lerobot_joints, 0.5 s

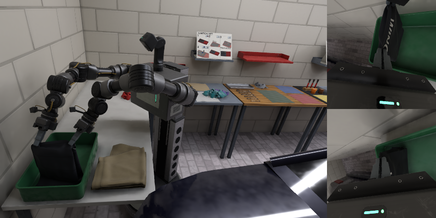R joints 101 5 -97 58 -63 -10 8, 764 -54 1040, 57 13 -81, -56 -66 -50, 4. L joints 119 3 -121 98 -58 -19 -44, 649 42 1040, 69 -4 -72, -56 -66 -50, 3. Torso joints 708. Base. Camera 913 818 1626, -67 -58 -46, -68 73 7
{"right_j1.pos": 101.4, "right_j2.pos": 5.2, "right_j3.pos": -97.2, "right_j4.pos": 57.6, "right_j5.pos": -63.2, "right_j6.pos": -10.1, "right_j7.pos": 8.0, "right_grip.pos": 4, "left_j1.pos": 119.1, "left_j2.pos": 2.6, "left_j3.pos": -121.1, "left_j4.pos": 98.4, "left_j5.pos": -58.2, "left_j6.pos": -19.0, "left_j7.pos": -44.3, "left_grip.pos": 3, "t1.pos": 708.4, "forward.pos": 0.0, "left.pos": 0.0, "turn_left.pos": 0.0}

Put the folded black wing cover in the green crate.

{"right_j1.pos": 99.4, "right_j2.pos": 11.1, "right_j3.pos": -98.5, "right_j4.pos": 64.6, "right_j5.pos": -63.7, "right_j6.pos": -6.4, "right_j7.pos": 7.9, "right_grip.pos": 4, "left_j1.pos": 115.8, "left_j2.pos": -3.3, "left_j3.pos": -120.4, "left_j4.pos": 94.9, "left_j5.pos": -60.6, "left_j6.pos": -13.6, "left_j7.pos": -39.0, "left_grip.pos": 3, "t1.pos": 710.4, "forward.pos": 0.0, "left.pos": 0.0, "turn_left.pos": 0.0}
